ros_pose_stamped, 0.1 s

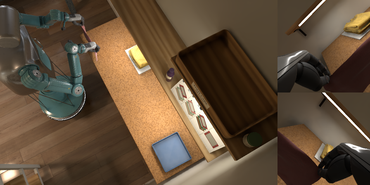R 474 -117 195, 15 0 -99, 99 1 15, 0, tips 15 44 122, 21 57 125, 4 55 124. L 472 130 195, 15 0 -99, -99 0 -15, 0, tips 16 -45 121, 22 -57 125, 4 -54 123. Base. Camera 393 -973 1698, 14 27 -95, 89 -47 -1
right_pose: {position: {x: 0.4738, y: -0.1174, z: 0.1946}, orientation: {x: 0.703, y: 0.708, z: 0.052, w: 0.054}}
right_gripper: {position: 0.0000}
right_thumb: {thumb_x: 0.0155, thumb_y: 0.0441, thumb_z: 0.1222}
right_index: {index_x: 0.0208, index_y: 0.0570, index_z: 0.1246}
right_middle: {middle_x: 0.0039, middle_y: 0.0550, middle_z: 0.1237}
left_pose: {position: {x: 0.4724, y: 0.1303, z: 0.1948}, orientation: {x: -0.706, y: 0.704, z: -0.054, w: 0.051}}
left_gripper: {position: 0.0000}
left_thumb: {thumb_x: 0.0156, thumb_y: -0.0448, thumb_z: 0.1212}
left_index: {index_x: 0.0215, index_y: -0.0566, index_z: 0.1245}
left_middle: {middle_x: 0.0044, middle_y: -0.0536, middle_z: 0.1225}
base: {forward: 0.0000, left: 0.0000, turn_left: 0.000}

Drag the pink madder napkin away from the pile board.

right_pose: {position: {x: 0.4615, y: -0.1170, z: 0.1920}, orientation: {x: 0.702, y: 0.707, z: 0.059, w: 0.060}}
right_gripper: {position: 0.0001}
right_thumb: {thumb_x: 0.0159, thumb_y: 0.0495, thumb_z: 0.1200}
right_index: {index_x: 0.0209, index_y: 0.0513, index_z: 0.1226}
right_middle: {middle_x: 0.0040, middle_y: 0.0548, middle_z: 0.1231}
left_pose: {position: {x: 0.4603, y: 0.1312, z: 0.1914}, orientation: {x: -0.705, y: 0.704, z: -0.059, w: 0.059}}
left_thumb: {thumb_x: 0.0172, thumb_y: -0.0540, thumb_z: 0.1174}
left_index: {index_x: 0.0206, index_y: -0.0469, index_z: 0.1205}
left_middle: {middle_x: 0.0044, middle_y: -0.0540, middle_z: 0.1232}
base: {forward: 0.0003, left: 0.0000, turn_left: 0.000}
